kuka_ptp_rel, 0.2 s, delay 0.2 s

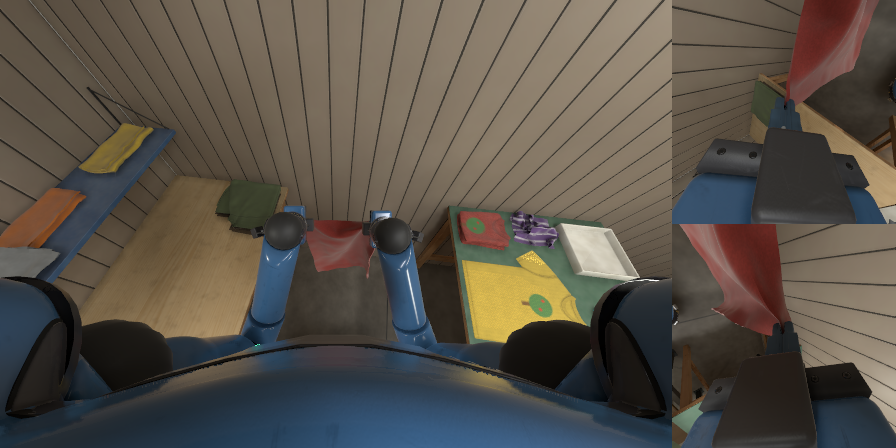R joints -22 -3 140 -14 -101 -75, 460 -116 387, 61 0 -79, 79 0 61, 4. L joints -25 1 141 -16 -106 -74, 459 103 408, 61 0 -79, -79 0 -61, 3. Torso joints 837. Base. Head 0 58. Camera 100 0 968, 53 0 -85, 0 -100 0

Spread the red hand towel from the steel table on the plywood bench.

R: PTP_REL {A1 -1.57, A2 -3.58, A3 -1.46, A4 0.15, A5 2.07, A6 2.51}
R: GRIP(2.1)
L: PTP_REL {A1 -0.37, A2 -4.28, A3 -0.89, A4 0.95, A5 2.39, A6 1.77}
L: GRIP(0.8)
